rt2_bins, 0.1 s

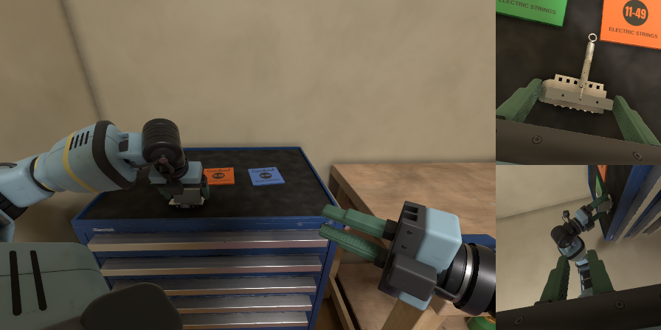R 430 135 158, -10 99 -5, 1 -5 -100, 26. L 411 508 33, 32 30 -90, 69 -73 0, 95. Camera 183 63 371, 64 61 -46, 69 -72 0

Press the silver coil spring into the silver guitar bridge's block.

0 128 128 128 128 128 128 196 128 128 128 128 128 128 33
